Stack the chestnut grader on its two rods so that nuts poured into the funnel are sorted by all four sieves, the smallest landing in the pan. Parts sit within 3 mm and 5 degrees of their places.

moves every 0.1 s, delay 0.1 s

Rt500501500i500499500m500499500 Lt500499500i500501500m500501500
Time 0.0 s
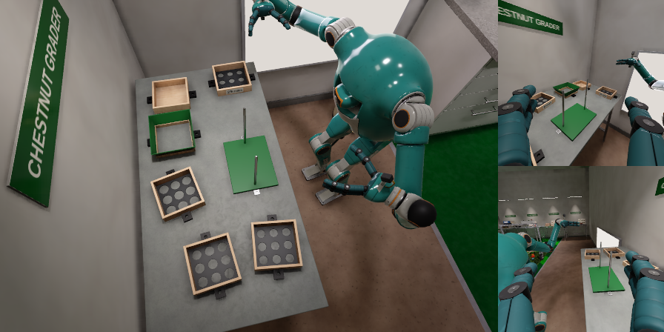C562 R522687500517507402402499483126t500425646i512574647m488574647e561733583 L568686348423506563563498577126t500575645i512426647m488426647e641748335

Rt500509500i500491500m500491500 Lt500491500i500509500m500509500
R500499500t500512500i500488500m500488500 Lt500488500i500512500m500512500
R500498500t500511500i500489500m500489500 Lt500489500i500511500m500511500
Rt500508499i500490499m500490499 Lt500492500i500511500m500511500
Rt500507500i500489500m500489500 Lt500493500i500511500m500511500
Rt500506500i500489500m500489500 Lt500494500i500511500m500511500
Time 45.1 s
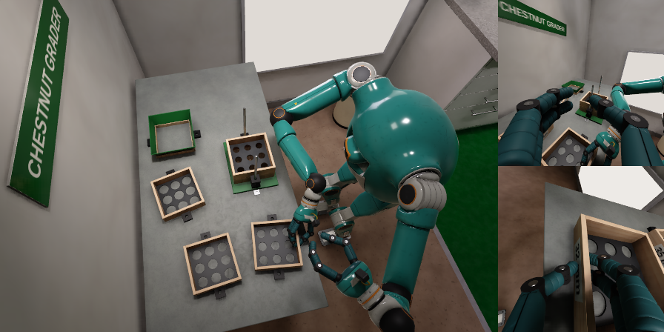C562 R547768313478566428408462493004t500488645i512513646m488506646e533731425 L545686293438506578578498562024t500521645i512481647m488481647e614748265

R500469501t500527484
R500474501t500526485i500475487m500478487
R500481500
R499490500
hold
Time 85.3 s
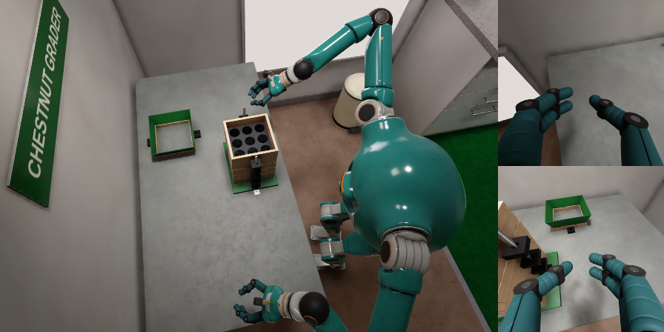C562 R506731449423564497496501600023t500479645i512520647m488520647e615667480 L495731263424564512515499599024t500521645i512480646m488480647e585739218

B502491505
L500500500 B502488507
B502486508
B503484509
B503482510
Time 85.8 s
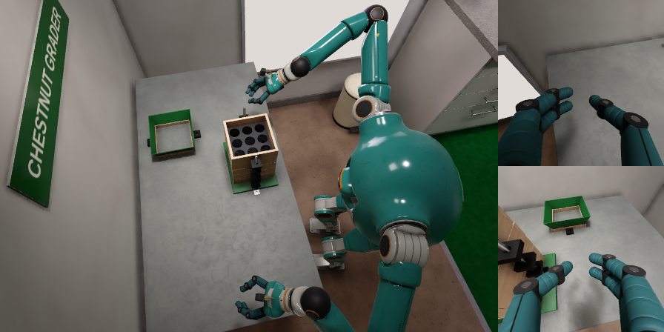C562 R504731452424564495494501600023t500479645i512520647m488520647e612667485 L496731265423564510513499599024t500521645i512480646m488480647e588739222

B503480512
B504477513
B504475514
B504473515
B505471517
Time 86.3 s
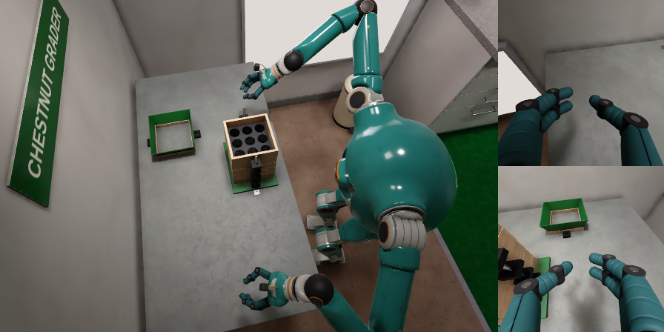C562 R498731457424564491489501599023t500479645i512520647m488520647e604667496 L498731271423563507508499600024t500521645i512480646m488480647e592739232

B506469518
B506468518
B505467519
B505466520
B506465520
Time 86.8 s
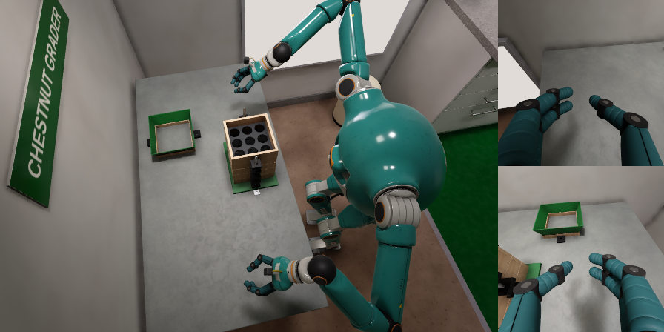C562 R488731466425564486483501598023t500479645i512520647m488520647e592667511 L502731280423564501501499600024t500521645i512480646m488480647e598739247

B507463521
B507462522
B507461522
B507460522
B507461522
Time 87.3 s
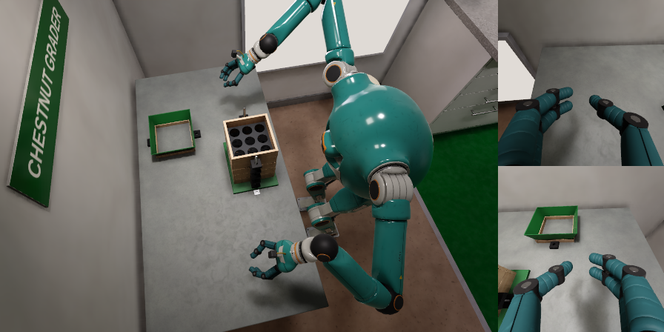C562 R476731474426564480475501597023t500479645i512520647m488520647e576667528 L505731290423563495493499600024t500521645i512480646m488480647e603739266

B507461523
B507461523
B506461522
B506461522
B507461523
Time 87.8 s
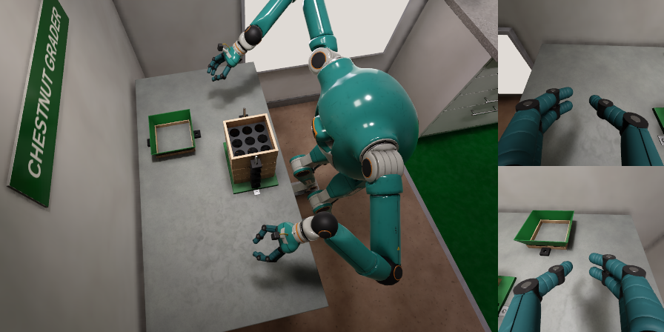C562 R463731483428564474466501594023t500479645i512520647m488520647e557667545 L507731302424563488485499599024t500521645i512480646m488480647e607739286

B507462522
B507463521
B506463521
B506464520
B506466519
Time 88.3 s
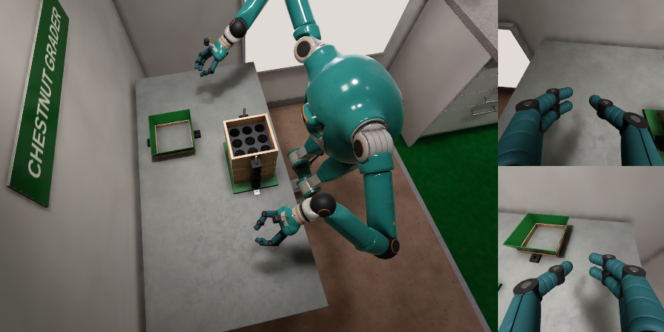C562 R449731489430564468459501591023t500479645i512520647m488520647e538667559 L509731313425563482476499597024t500521645i512480646m488480647e610739305

B506468518
B505469518
B505471517
B504473516
B504475515
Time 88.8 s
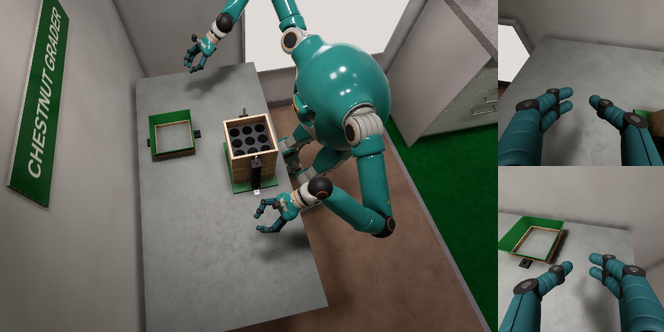C562 R438731494433564463452501588023t500479645i512520647m488520647e521667570 L509731322426563477470500595024t500521645i512480646m488480647e611739322

B504477513
B504479512
B503481511
B502483510
B502485508
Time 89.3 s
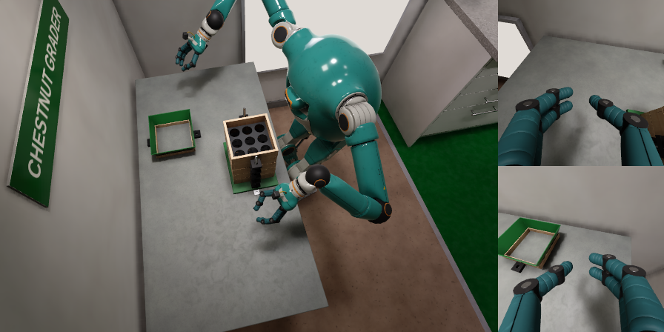C562 R429731497435564460448501585023t500479645i512520647m488520647e509667577 L509731329428564473465499594024t500521645i512480646m488480647e610739333

B502488507
B502491505
B501493504
B501495502
hold
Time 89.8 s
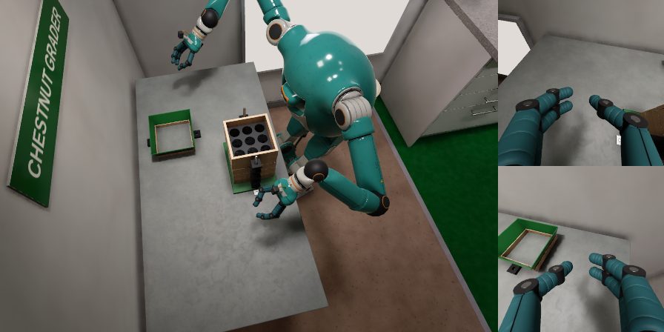C562 R425731498436564458446501584023t500479645i512520647m488520647e503667580 L509731332428564471463499593024t500521645i512480646m488480647e610739339

hold
hold
hold
hold
hold
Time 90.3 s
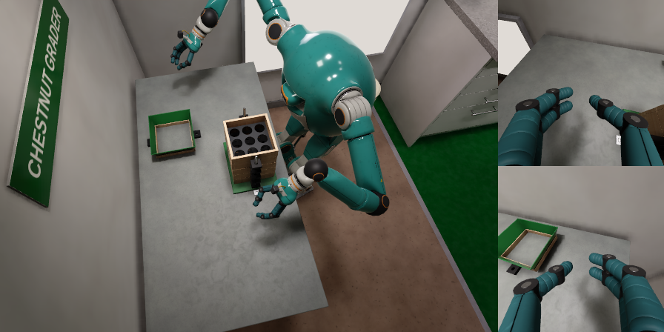C562 R425731498436564458446501584023t500479645i512520647m488520647e502667580 L509731332428564471462499593024t500521645i512480646m488480647e610739340

hold
R499504493497501498500
R497508485494503495500
R495513478491504492500
R494516472488505491500
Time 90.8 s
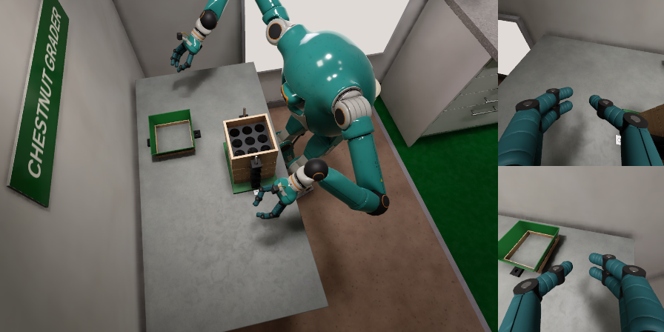C562 R424732495437565457448506585023t500479645i512520647m488520647e499670580 L509731332428563471462499593024t500521645i512480646m488480647e610739340

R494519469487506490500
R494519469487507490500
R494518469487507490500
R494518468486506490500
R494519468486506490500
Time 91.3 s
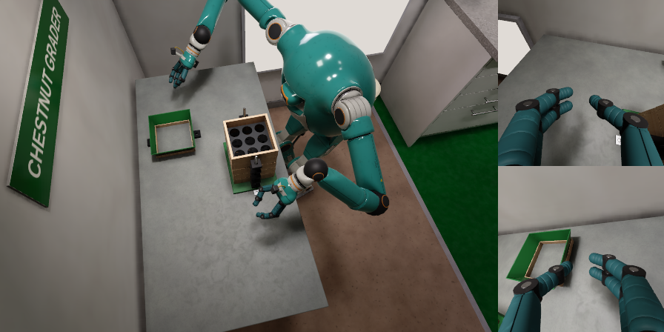C562 R421742479444564448461535585023t500479645i512520647m488520647e483689577 L509731332428564471462500593024t500521645i512480646m488480647e610739340

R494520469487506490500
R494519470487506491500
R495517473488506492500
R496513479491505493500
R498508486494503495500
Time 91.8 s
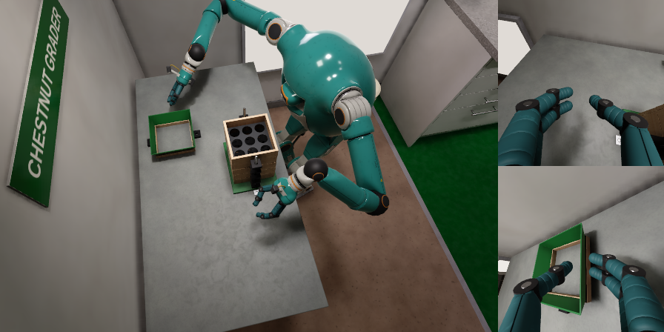C562 R417752462449560438479561576023t500479645i512520647m488520647e472708568 L509731332428564471462500593024t500521645i512480646m488480647e610739340

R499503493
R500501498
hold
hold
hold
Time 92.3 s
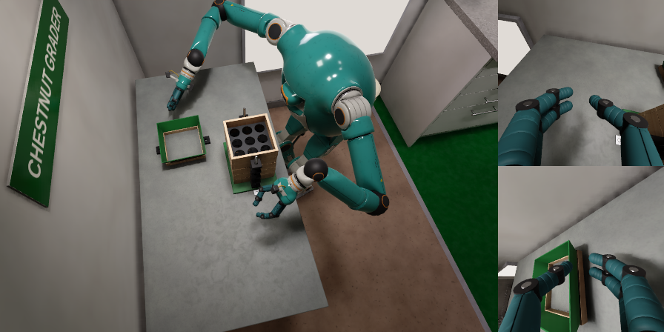C562 R417754458450559436484566573023t500479645i512520647m488520647e471712566 L509731332428563471462499593024t500521645i512480646m488480647e610739340

hold
hold
R508500493
R518500485499499500500e496505494
R527499478499498500500
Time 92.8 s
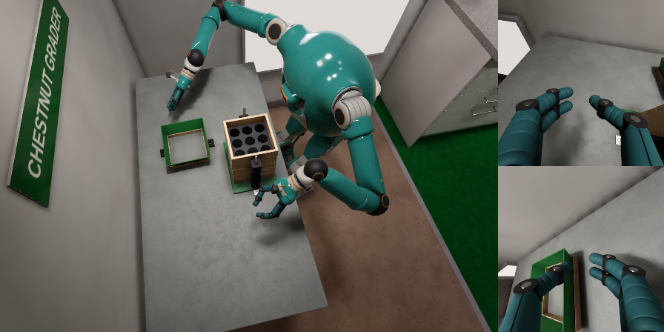C562 R418754457450559436484566573023t500479645i512520647m488520647e470713565 L509731332428564471462499593024t500521645i512480646m488480647e610739340

R530499476
R525499480499499500500
R517500486499499500500
R509500493
hold
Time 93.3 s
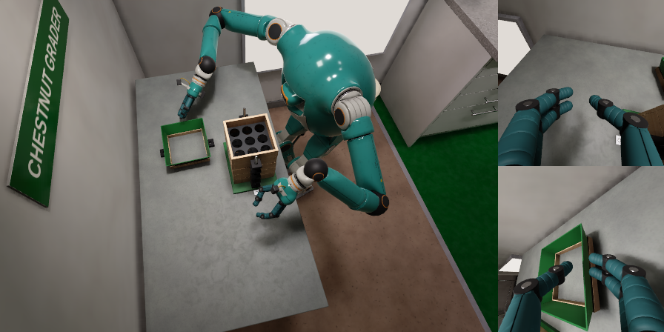C562 R431753447451558434482567572023t500479645i512520647m488520647e467719560 L509731332428564471462499593024t500521645i512480646m488480647e610739340

hold
hold
R499507497
R498515494
R498519492
